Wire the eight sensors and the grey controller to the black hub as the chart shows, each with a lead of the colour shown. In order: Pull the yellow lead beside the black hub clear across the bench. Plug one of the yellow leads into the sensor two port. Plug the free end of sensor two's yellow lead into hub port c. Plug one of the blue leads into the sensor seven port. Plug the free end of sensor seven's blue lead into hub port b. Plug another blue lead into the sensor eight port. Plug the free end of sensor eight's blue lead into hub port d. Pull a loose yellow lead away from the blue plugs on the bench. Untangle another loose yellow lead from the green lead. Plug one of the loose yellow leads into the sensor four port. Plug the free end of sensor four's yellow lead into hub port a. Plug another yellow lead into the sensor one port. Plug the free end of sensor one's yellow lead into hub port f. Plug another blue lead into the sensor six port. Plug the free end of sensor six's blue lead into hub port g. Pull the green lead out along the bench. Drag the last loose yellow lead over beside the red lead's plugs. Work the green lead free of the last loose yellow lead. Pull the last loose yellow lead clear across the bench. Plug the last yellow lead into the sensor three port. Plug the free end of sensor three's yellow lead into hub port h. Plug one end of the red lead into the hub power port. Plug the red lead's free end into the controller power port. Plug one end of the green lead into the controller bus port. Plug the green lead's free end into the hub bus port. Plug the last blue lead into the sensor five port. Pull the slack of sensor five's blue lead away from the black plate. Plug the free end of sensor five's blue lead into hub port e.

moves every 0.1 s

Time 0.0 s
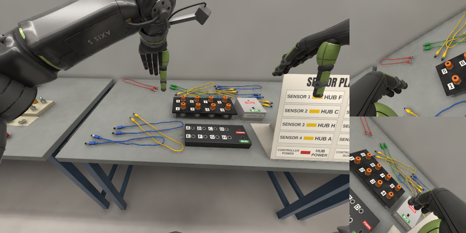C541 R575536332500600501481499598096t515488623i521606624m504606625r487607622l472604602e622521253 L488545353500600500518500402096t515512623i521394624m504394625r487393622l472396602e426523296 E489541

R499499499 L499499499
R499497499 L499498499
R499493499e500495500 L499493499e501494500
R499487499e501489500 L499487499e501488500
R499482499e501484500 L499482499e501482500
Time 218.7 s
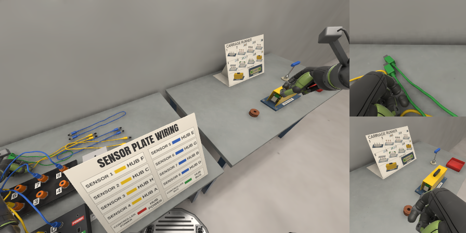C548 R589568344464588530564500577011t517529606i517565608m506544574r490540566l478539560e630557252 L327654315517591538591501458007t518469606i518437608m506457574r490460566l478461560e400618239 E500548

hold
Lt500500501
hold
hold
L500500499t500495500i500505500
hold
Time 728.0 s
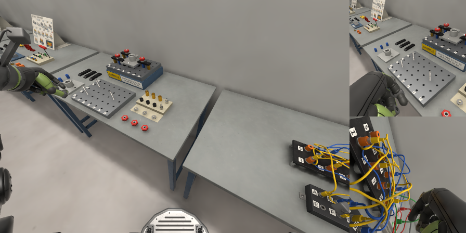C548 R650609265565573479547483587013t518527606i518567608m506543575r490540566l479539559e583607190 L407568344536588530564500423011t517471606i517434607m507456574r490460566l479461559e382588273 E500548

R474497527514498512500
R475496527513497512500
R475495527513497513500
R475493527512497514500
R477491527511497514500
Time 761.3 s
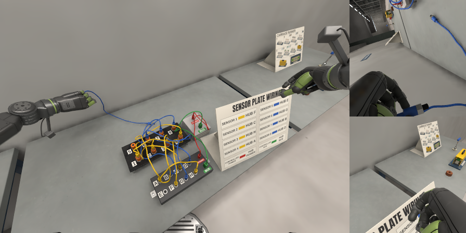C548 R588568343464588530565500576013t518527606i518567608m506543575r490540566l479539559e622579265 L395603375493541591400501492002t517466606i518443608m507455562r490457556l478458551e368568257 E500548

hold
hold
Le501505500
Le503513499
L501499499e504516499
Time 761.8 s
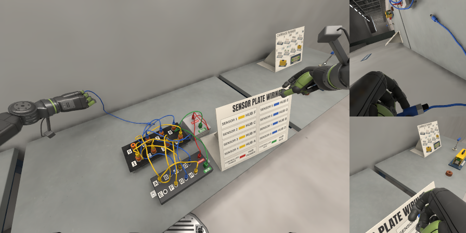C548 R588568343464588530565501576013t518527606i518567608m506543575r490540566l479539559e622579265 L395603375493540591400501492002t517466606i518443608m507455562r490457556l478458551e369571257 E500548

Le505517499
Le506519499
Le507520500
Lt502493497e508520500
L501498499e509521501
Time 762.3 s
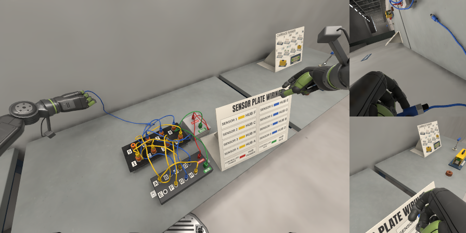C548 R588568343464588530565501576013t518527606i518567608m506543575r490540566l479539559e622579265 L395604375493541591400501492002t517466606i518443608m507455562r490457556l478458551e372581256 E500548

Le511523502
Le514525504
Le516525505
Le513519505
hold
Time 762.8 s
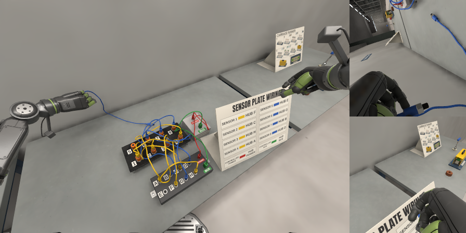C548 R588568343464588530565501576013t518527606i518567608m506543575r490540566l479539559e622579264 L395604375493541591400501491002t518466606i518443608m507455562r490457556l478458551e379593257 E500548

hold
hold
hold
hold
L490498489
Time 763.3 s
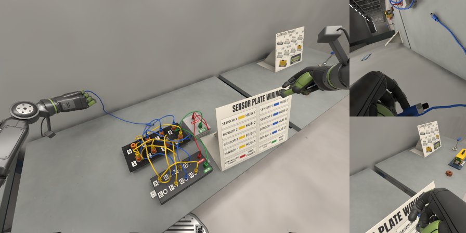C548 R588568343464588530565500576013t518527606i518567608m506543575r490540566l479539559e622579265 L395603375492541591400501491002t518466606i518443608m507455562r490457556l478458551e379594258 E500548

L479498478
L471499469
L466499464t501492496i502508496
L464498463t501490495i502509495
L464498463t501489494i502511494
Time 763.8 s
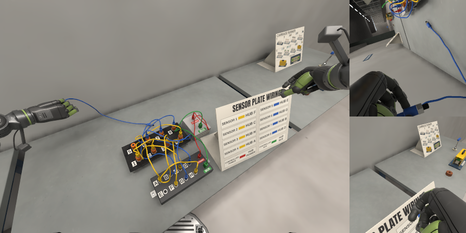C548 R588568343464588530565500576013t518527606i518567608m506543575r490540566l479539559e622579265 L379603359492540591400501491002t518466606i519443608m507455562r490457556l478458551e375592243 E500548

L464499463t502487494i502512493
L463499463t502486493i503513492
L463498463t502485492i503514491
L466498462500501501500
L478497461500505501500e499495483
